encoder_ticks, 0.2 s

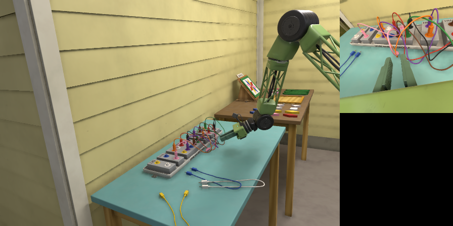R joints 19 39 127 -49 -54 -168, 854 -122 896, 83 36 -44, 40 -92 0, 22. Torso joints 554. Base. Camera 356 1053 1400, 55 -80 -26, -83 -55 -8
2267,2497,3489,1495,1431,133,22,554,0,0,2048

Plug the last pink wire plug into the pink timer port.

2255,2507,3481,1529,1434,125,22,554,0,0,2048
